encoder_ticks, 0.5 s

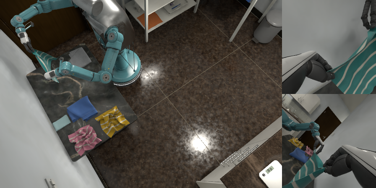R joints 105 25 -68 60 123 -61 -44, 650 -43 1102, 13 45 -88, 24 85 47, 0, tips 13 41 124, 22 48 125, 4 48 126. L joints 70 34 -30 99 51 -73 37, 654 173 1015, 21 -41 -89, -96 9 -27, 0, tips 14 -39 125, 20 -50 125, 4 -49 126. Torso joints 209. Base. Camera 483 1157 2409, -20 -31 -93, -81 59 -3
3244,2334,1275,2731,3445,1358,1547,0,13,41,124,22,48,125,4,48,126,2842,2440,1704,3171,2633,1214,2468,0,14,-39,125,20,-50,125,4,-49,126,209,0,0,2048

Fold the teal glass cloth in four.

3227,2378,1260,2793,3411,1408,1594,0,16,54,120,20,39,121,4,43,123,2973,2411,1631,3143,2599,1109,2398,0,16,-54,121,20,-41,122,5,-43,123,209,0,0,2048
